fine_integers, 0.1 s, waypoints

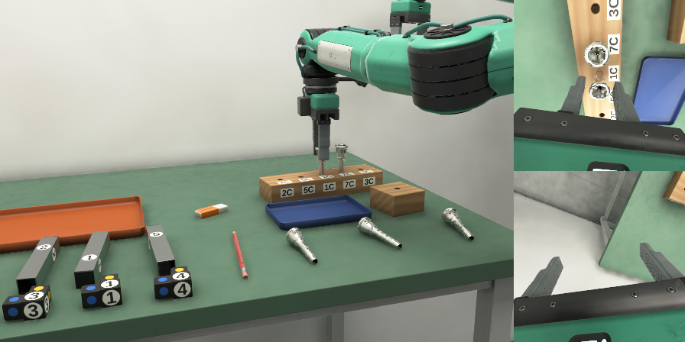R 667 -28 267, 2 3 -100, 8 100 4, 110. L 698 310 87, 0 0 -100, -71 70 0, 39. Camera 140 1192 319, 62 -75 -25, -78 -63 -3
66699,-2764,26675,1292,31229,543,11000,69850,31005,8661,12086,-28949,14,3897

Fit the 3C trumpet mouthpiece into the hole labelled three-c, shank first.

66695,-2799,26724,1150,31222,564,11000,69792,30909,10444,11945,-29017,-49,3896
